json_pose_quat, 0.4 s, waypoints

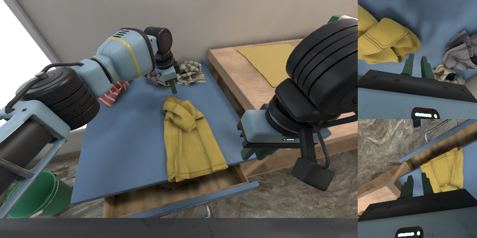R 335 -163 281, 0 0 -100, 1 100 0, 22. L 681 23 175, 5 -21 -98, 97 25 0, 20. Base. Head 0 52. Camera 207 0 569, 62 0 -79, 0 -100 0
{"right": {"position": [0.335, -0.163, 0.281], "rotation": [0.002, 0.004, 1.000, 0.001], "gripper": 0.022}, "left": {"position": [0.681, 0.023, 0.175], "rotation": [0.083, 0.610, 0.785, -0.067], "gripper": 0.020}, "base": [0.000, 0.000, 0.000], "head": [0.000, 0.906]}

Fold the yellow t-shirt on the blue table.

{"left": {"position": [0.655, 0.033, 0.242], "rotation": [0.066, 0.446, 0.891, -0.049], "gripper": 0.027}}
